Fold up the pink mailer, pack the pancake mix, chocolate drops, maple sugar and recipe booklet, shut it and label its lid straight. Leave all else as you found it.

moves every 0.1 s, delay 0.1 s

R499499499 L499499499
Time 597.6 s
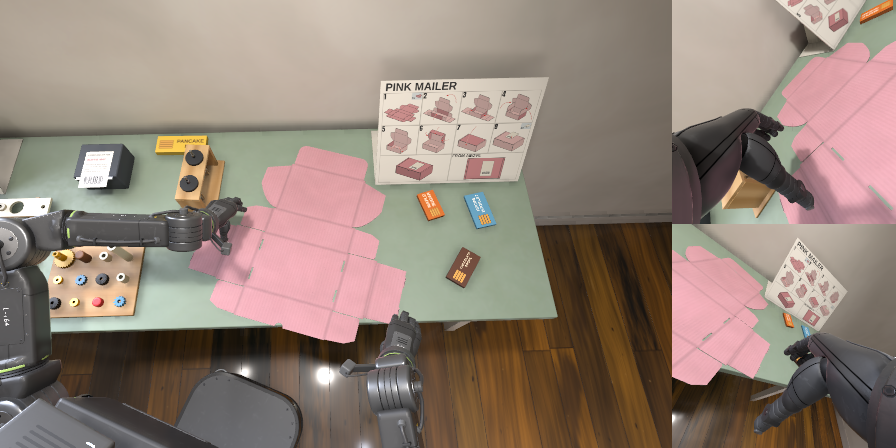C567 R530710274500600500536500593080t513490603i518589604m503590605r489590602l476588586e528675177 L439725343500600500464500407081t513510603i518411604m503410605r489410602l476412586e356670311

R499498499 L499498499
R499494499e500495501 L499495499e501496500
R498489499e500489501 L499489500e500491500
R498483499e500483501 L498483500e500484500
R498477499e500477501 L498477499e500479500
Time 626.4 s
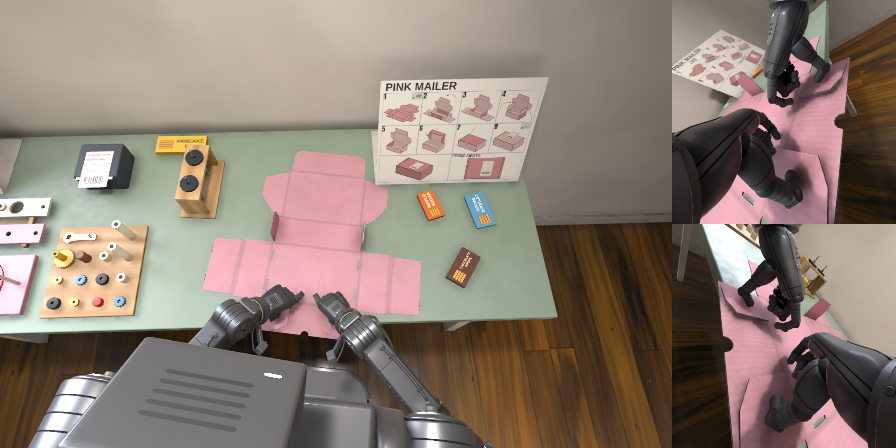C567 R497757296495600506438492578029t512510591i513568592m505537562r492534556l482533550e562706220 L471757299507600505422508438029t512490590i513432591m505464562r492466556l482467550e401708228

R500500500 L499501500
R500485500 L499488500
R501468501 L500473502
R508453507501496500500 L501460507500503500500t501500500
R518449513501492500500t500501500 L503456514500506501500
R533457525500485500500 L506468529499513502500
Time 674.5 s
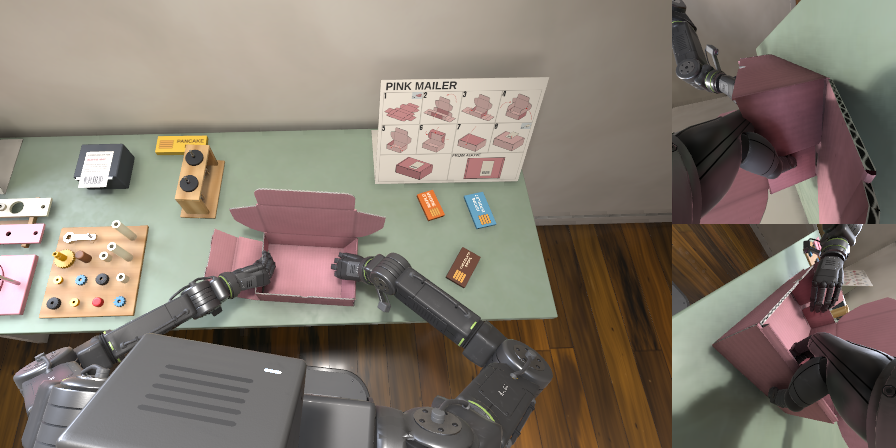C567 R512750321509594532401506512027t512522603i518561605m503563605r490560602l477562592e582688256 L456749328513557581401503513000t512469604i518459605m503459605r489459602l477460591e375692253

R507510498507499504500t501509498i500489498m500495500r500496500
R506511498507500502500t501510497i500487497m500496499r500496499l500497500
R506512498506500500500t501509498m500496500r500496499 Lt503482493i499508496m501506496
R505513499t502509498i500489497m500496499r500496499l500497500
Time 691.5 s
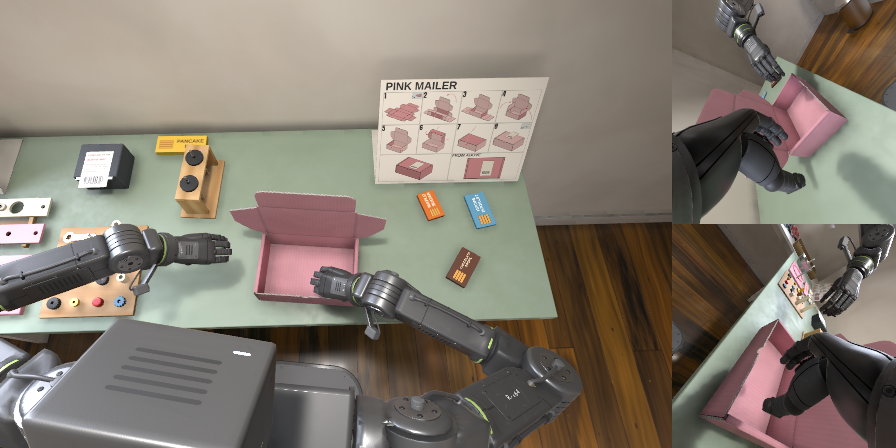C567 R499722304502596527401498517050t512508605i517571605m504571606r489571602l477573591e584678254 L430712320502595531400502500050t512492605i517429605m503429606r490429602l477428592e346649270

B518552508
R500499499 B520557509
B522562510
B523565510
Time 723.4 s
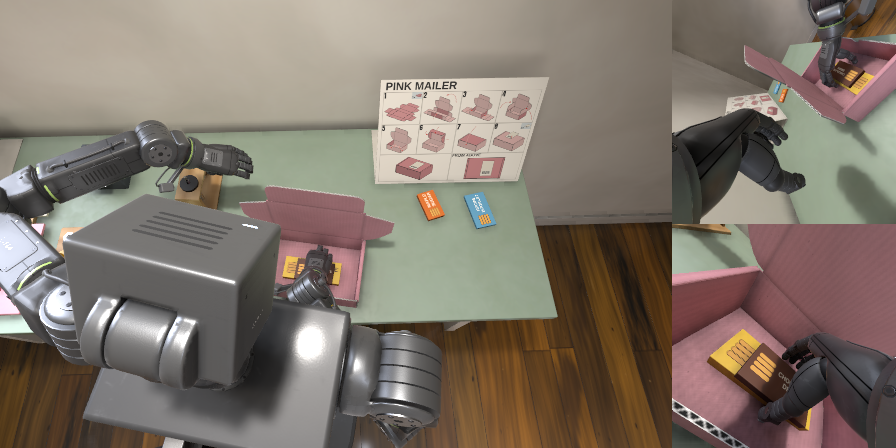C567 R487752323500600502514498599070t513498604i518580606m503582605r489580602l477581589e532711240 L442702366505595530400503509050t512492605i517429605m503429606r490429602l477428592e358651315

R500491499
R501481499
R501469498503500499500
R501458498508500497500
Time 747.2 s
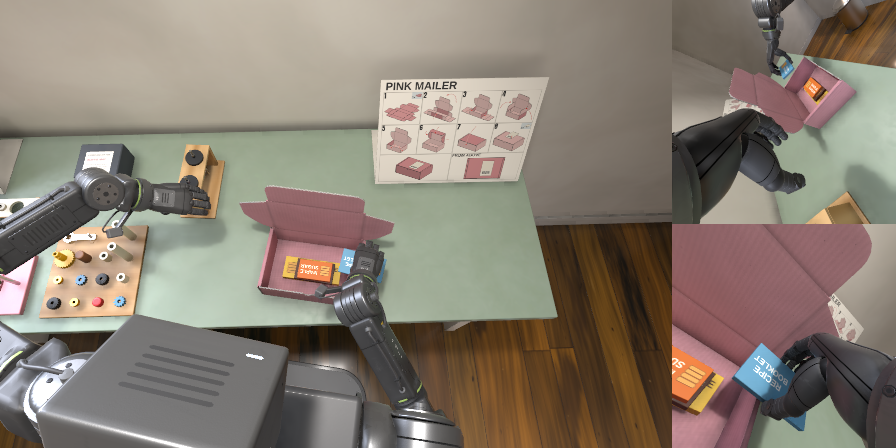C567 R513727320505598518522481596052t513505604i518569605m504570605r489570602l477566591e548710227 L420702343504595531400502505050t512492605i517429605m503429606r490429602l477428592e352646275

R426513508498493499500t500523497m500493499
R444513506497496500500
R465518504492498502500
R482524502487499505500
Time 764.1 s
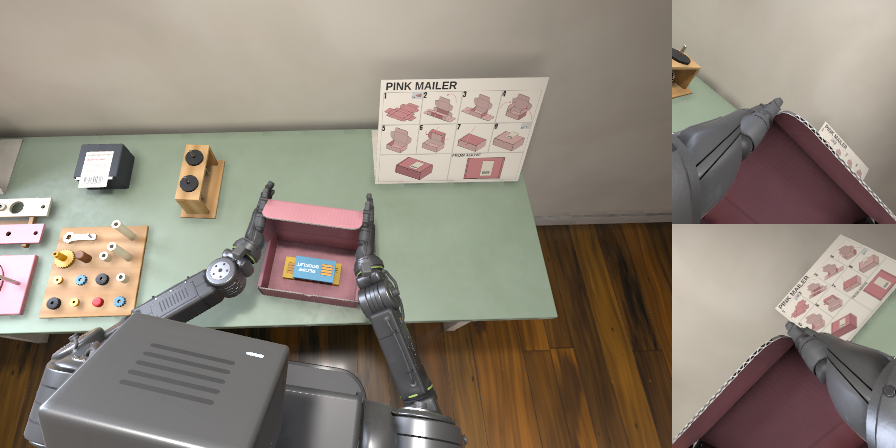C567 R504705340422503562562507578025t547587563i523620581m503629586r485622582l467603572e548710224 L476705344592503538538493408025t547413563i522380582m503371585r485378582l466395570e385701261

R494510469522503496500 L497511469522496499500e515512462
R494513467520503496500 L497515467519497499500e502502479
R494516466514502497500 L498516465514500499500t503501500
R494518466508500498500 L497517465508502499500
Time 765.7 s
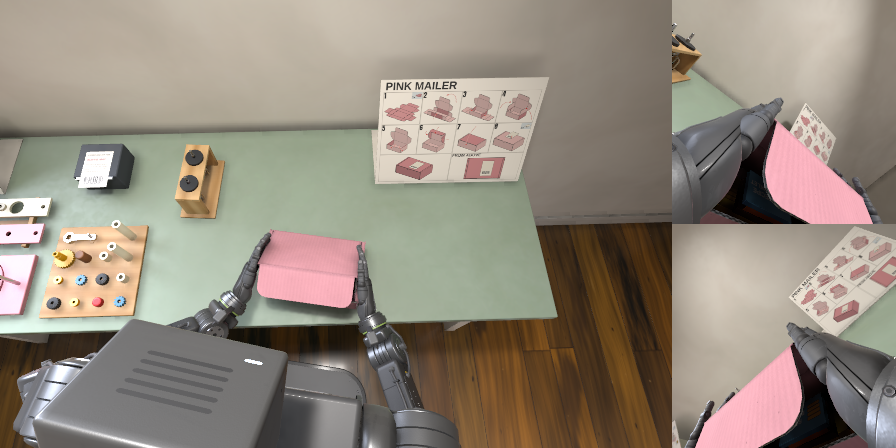C567 R502722310411497545546493589024t545588563i523620581m503629586r485624580l467605569e549704202 L469721315598497519519507402025t547413563i522380582m503371585r486377581l467395569e374695250

R528493500r501499501e521492500 L474493507t501500499r500501500l499503504
R519495499r501499501l501501500 L482495504t500500499r500499499l501499499
Rl501502499 Lt501500500l502498498
Rl501502498
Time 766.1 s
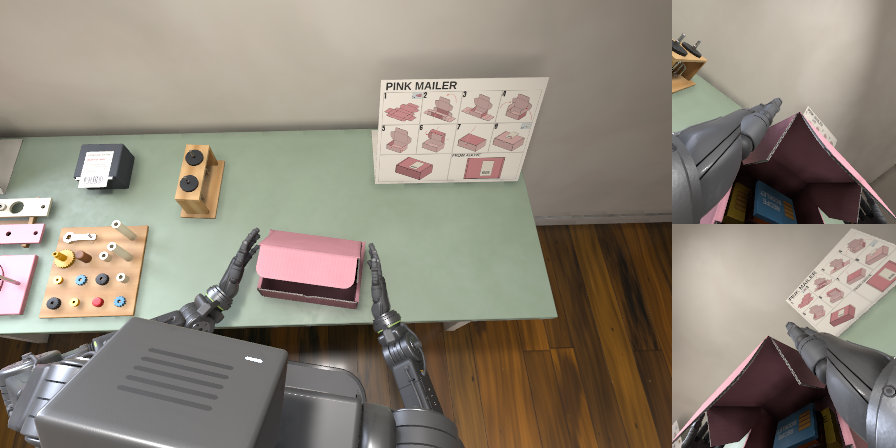C567 R510720310410497544544494590025t546587563i523620581m503629586r485622582l465601574e555702202 L462720317598497518518506402024t546413562i522380582m503371585r485379582l465399575e368690253

hold
Rl500501499
L501499500500501500500
R501493504501499494500 L502489507500504505500
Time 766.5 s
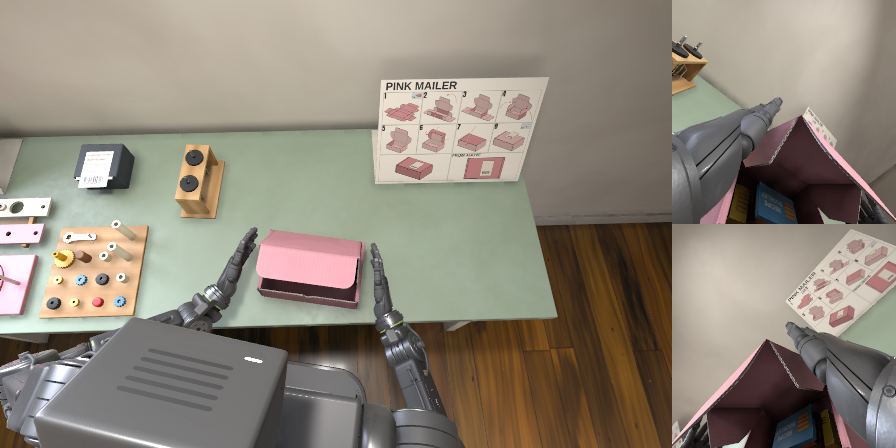C567 R511719310410497544544494590025t546587563i523620581m503629586r485622582l466603572e556702202 L461719317598497518518506402024t547413562i522380582m503371585r485378581l467397572e368690253

R501485511503499486500 L503476517501507510500
R501474519504497478500 L505459528502512517500
R501467525505497471500 L508447536502515522500
R501462529505496468500 L510441538503519525500
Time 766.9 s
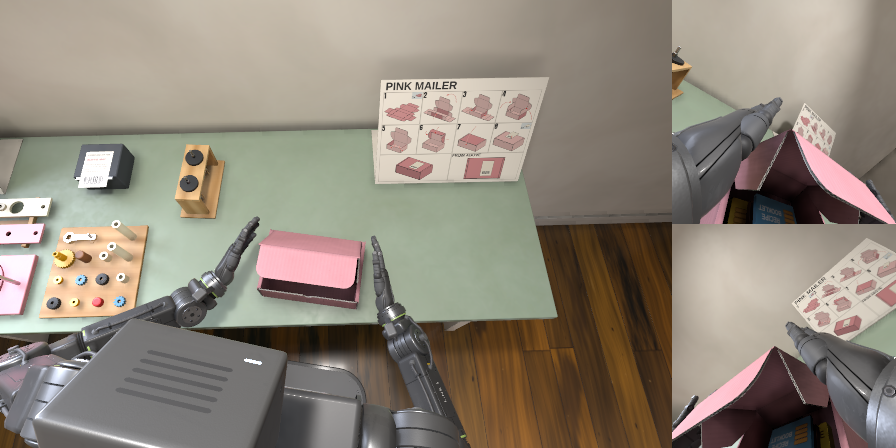C567 R511715314410509542541485590025t546587563i523620581m503629586r485622582l466603572e560700205 L462712323599508510509508401024t547413562i522380582m503371585r485378581l467397572e366687256

R501461529506496466500 L510442536503520526500
R500462525506496465500 L509452530503521525500
R498466520507496465500 L508467524503521525500
R492474509506497464500 L509486516502522523500
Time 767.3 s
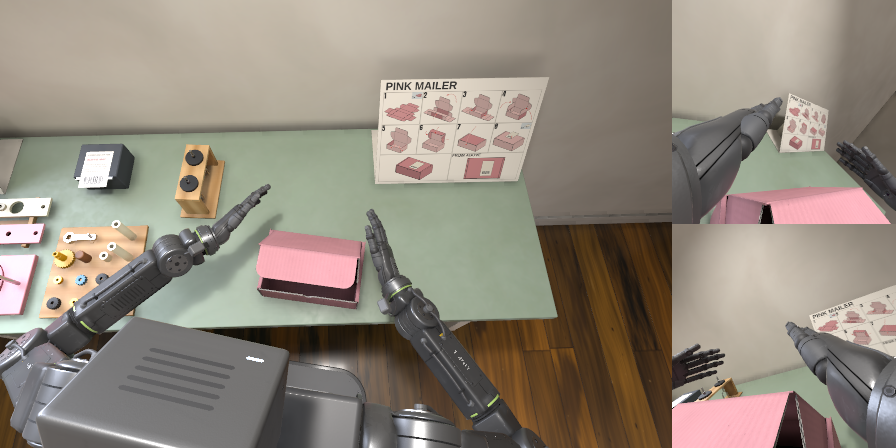C567 R511704323416538540528467590025t546587563i523620581m503629586r485622582l466603572e579691221 L466697333593534489485510402024t547413562i522380582m503371585r485378581l467397572e368688261

R486484496506497464500 L510504507502524521500
R477496478506496464500e517474532 L512521497502526519500
R469506463506496464500e504491522 L514534490501528518500
R462515452505495465500 L515542485501529518500
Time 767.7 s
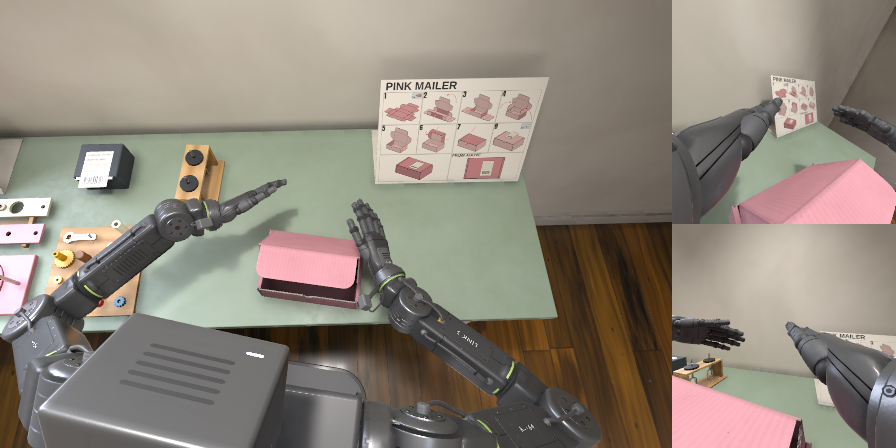C567 R506701322435564541510454588025t546587563i523620581m503629586r485622582l466603572e590679236 L469699335578554468459506409024t547413562i522380582m503371585r485378581l467397572e370684275

R458520445505495465500 L516546484500529517500
R455524442505495465500 L516548484500528517500
R454525441505495465500 L516547484501528517500
R459522447505496469500e457544498 L514542485501525516500
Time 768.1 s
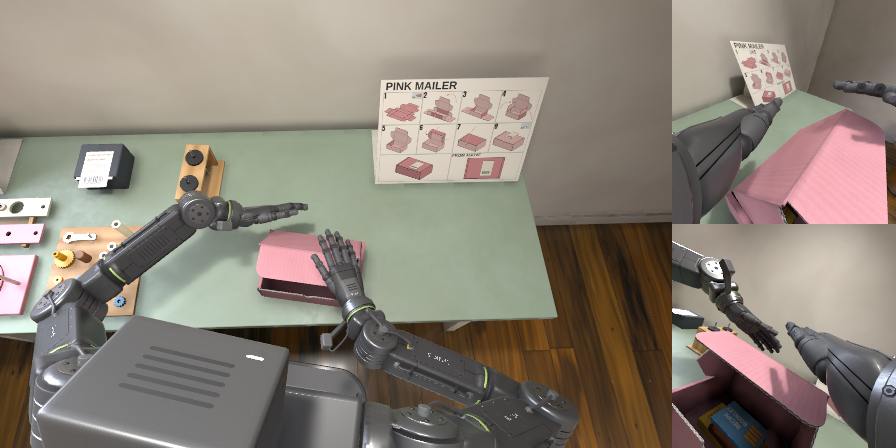C567 R493709304465583544484449585025t546587563i523620581m503629586r485622582l466603572e583688239 L474716329550567445430494429024t547413562i522380582m503371585r485378581l467397572e381687285

R467517456504497475500 L511534487501520513500
R478516469502498483500 L507526487501513509500
R488517481 L503519485
R495519490500499496500 L500513485
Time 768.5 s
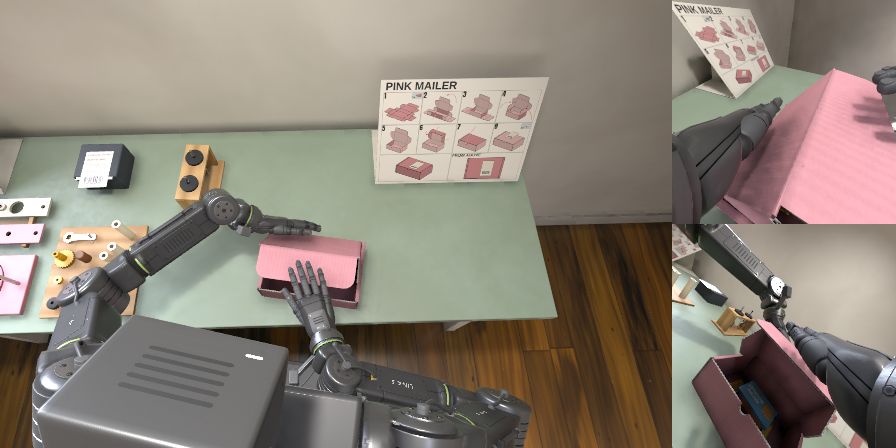C567 R485714293483587546471451582025t546587563i523620581m503629586r485622582l466603572e574696237 L476725326532572438420486442024t547413562i522380582m503371585r485378581l467397572e387688290

R498519494 L499509487
R499520495 L499505491501501500500
R499520495 L500504494502500500500
R500520495 L500503496503500500500
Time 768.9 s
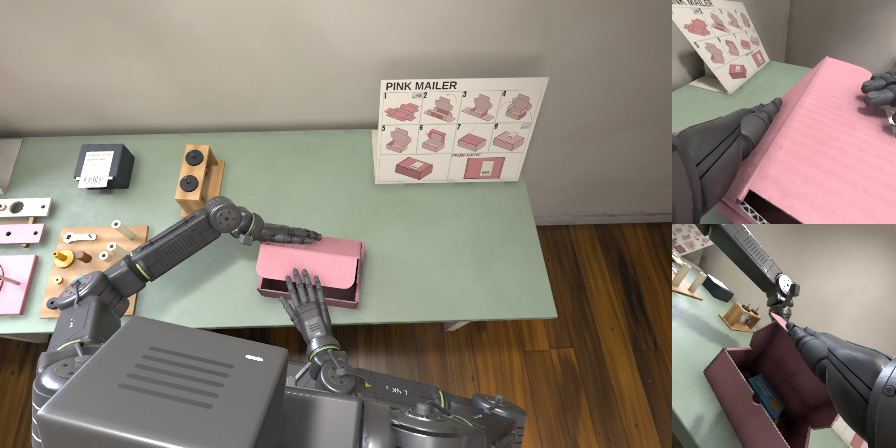C567 R484720291484587546470452582025t546587563i523620581m503629586r485622582l466603572e572698235 L476728322530573438419486443024t547413562i522380582m503371585r485378581l467397572e387689288

R500520496 L500503496504500499500
R500520497e500500499 L499503496504500499500
R500520499 L500503497504500499500
R500519501 L500503498504500500500
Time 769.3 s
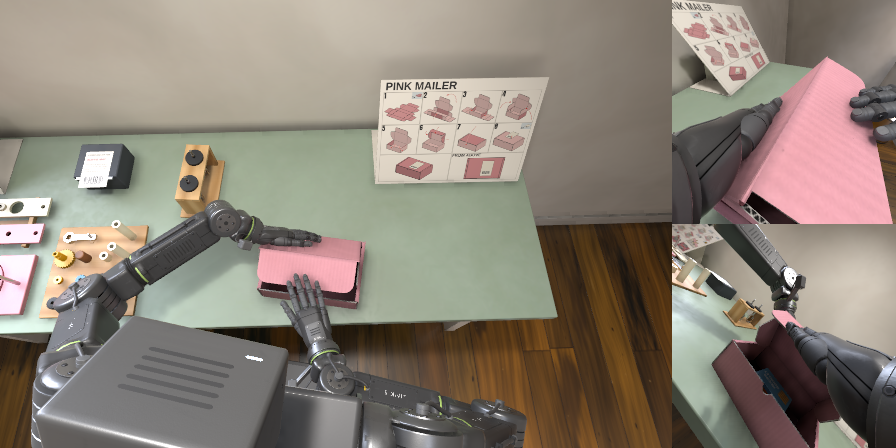C567 R484727290484587546470451582025t546587563i523620581m504629585r485622581l466603572e572698233 L475729321531575442419489443024t547413562i522380582m503371585r485378581l467397572e386690287

R501519503 L500502498504500500500
R501519504r500499502 L500502497504500500500
R501518506 L500503497504500499500
R501517504m500498502r500498503 L500504496506500499500
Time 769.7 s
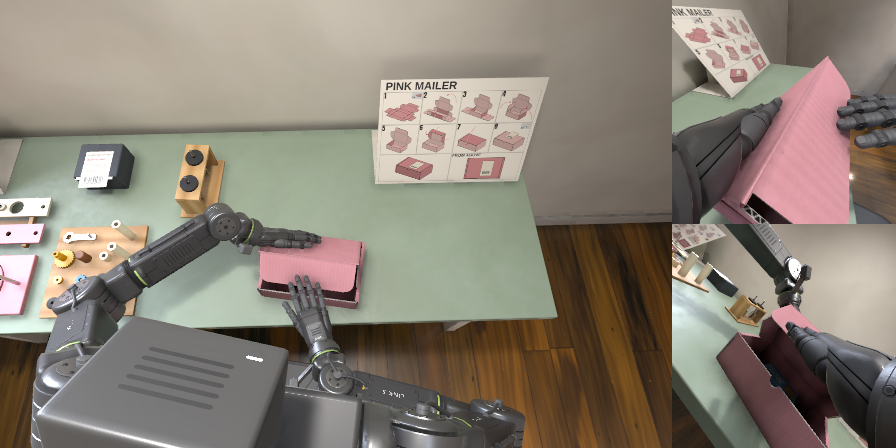C567 R484732291484587546470451582025t546587563i523620581m504630584r485624580l466603572e572698233 L475730321531577444419491442024t547413562i522380582m503371585r485378581l467397572e385690286

R500517501r500499502 L499506496508500498500
R500517498m500498503r500498503 L499508496510500498500
R499517495r500497503 L499509495511500498500
R499516494r500497504 L499510495512500499500
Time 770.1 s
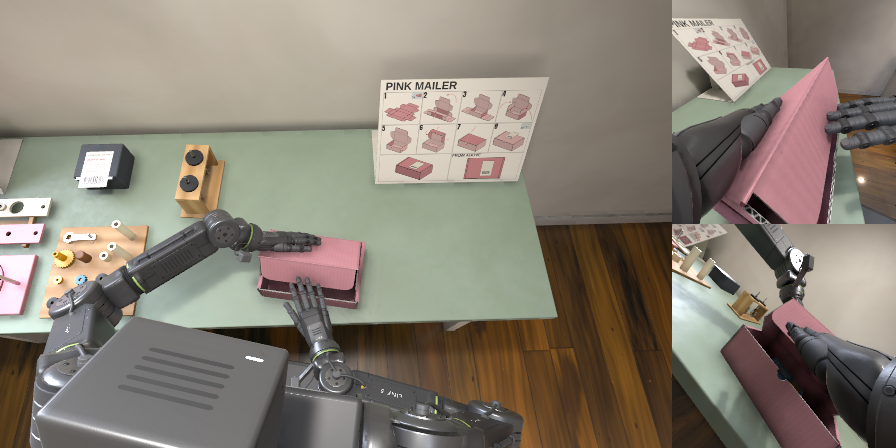C567 R484737292484587547470451582025t546587563i523620581m504629585r485624580l466603572e571699233 L475732320532581451419497442024t547413562i522380582m503371585r485378581l467397572e384690284

R499516494m500497503r500497503 L499510495513500499500
R499516495m500496503e497502500 L499510496513500498500
R499516495m500497502r499497503 L500510496512500498500
R499512496m499500499r499498501 L500508497509500499500
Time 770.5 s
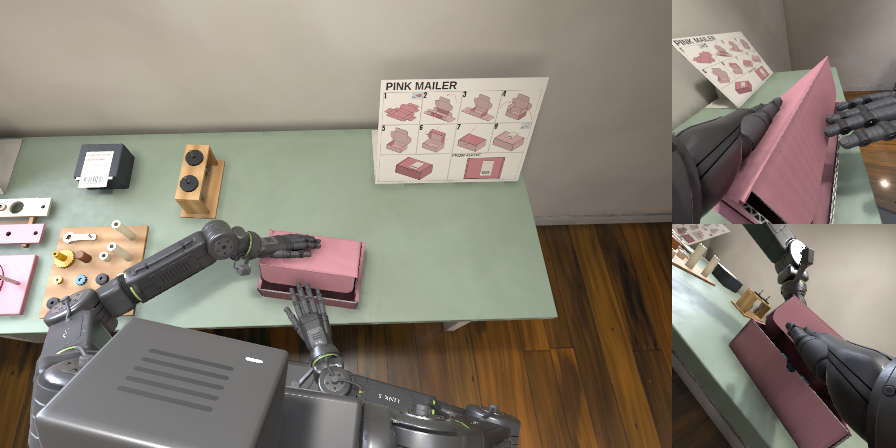C567 R484742290484587547470451582024t546587563i523620581m504627588r486621584l466603572e570700231 L475736320534586462419506442024t547413562i522380582m503371585r485378581l467397572e382691280

Rm499500500r498499500
R500503499m500502498
Rr498500498
Rm500502498r498501498
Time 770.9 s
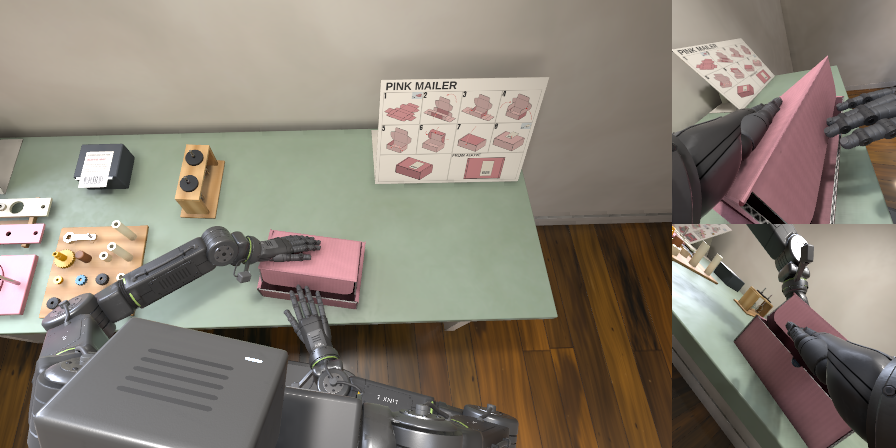C567 R484745289484587546470451582024t546587563i523620581m504627587r486619586l466603572e570700231 L475737319534588468419510442024t547413562i522380581m503371585r485378581l467397572e381692278

Rr497501497
Rr497502496
R500504500r497503495 L500503499503500499500
R500509500r497503494 L500506499507501499500
R500514500r497504493 L499509499511501498500
R500516499r497504492 L499511498512501498500
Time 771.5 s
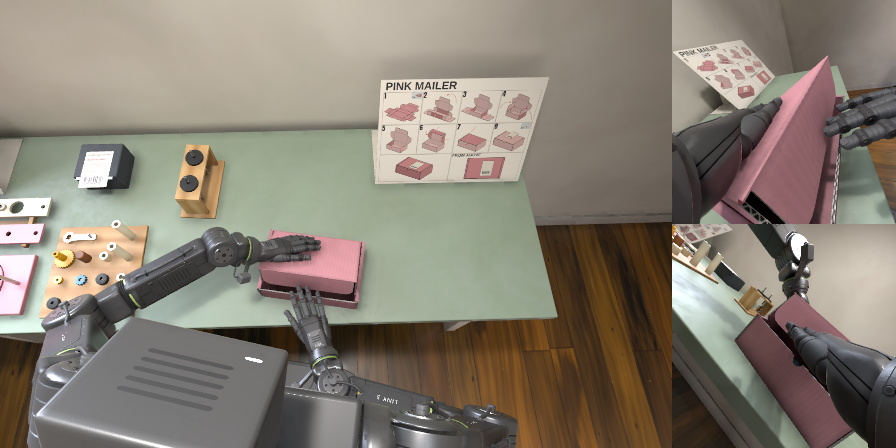C567 R484746289484587546470451582025t546587563i523620581m504629586r486620584l466603572e569700231 L475738319535589470419512443025t547413562i522380582m503371585r485378581l467397572e381692278

R499512498r496505491 L499513498514500498500
R499507496r497505491 L500514498515500498500
R499502494r497502494 L500515498516500498500i501500500
R498499490r498502495 L500515498516500498500t499501500
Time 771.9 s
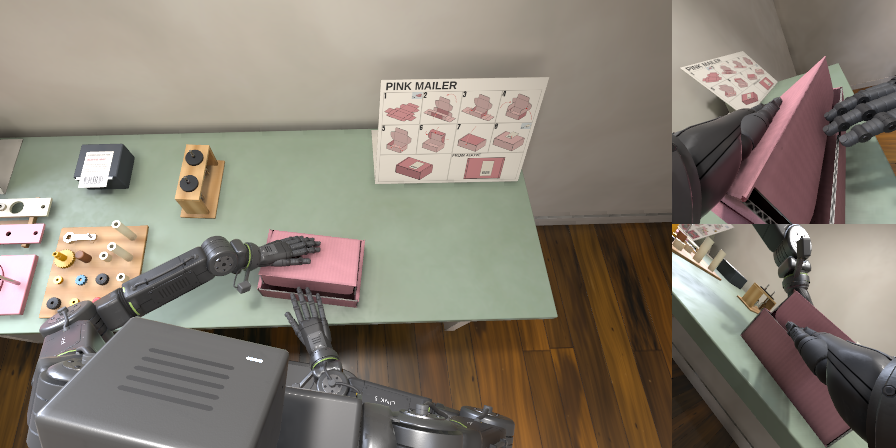C567 R484750289484587546470451582025t546587563i523620581m504629586r484624577l466603572e568701230 L475741320536591482419522446024t547413562i522380581m503371585r485378581l467397572e380693274

R498497485 L500517499517500498500
R497494479r498502498 L500517500518500497500
R496490473r501499503e501499488 L500517501519500497500t503502500
R495485469r502498506e502498487 L500517501520500497500t501500501
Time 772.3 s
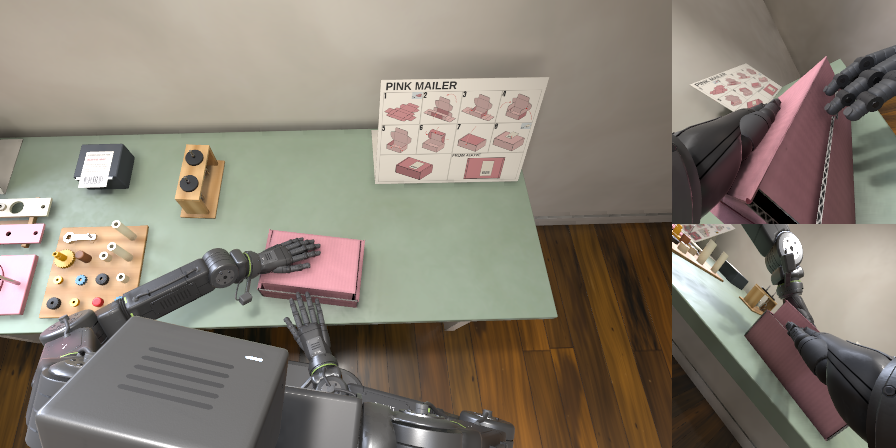C567 R483749285484587546470452582025t546587563i523620581m504629586r483625573l466603572e568701228 L475746321539592498420533450025t545413562i523379581m503371585r485378581l467397572e380695271

R495482469r502498506 L501516501519500498500t506502501
R496479472r501498504 L501514502517500498500t500500501
R497478478r501497504 L501512503514500498500t501500500
R498479484 L500510503512500498500t499499500
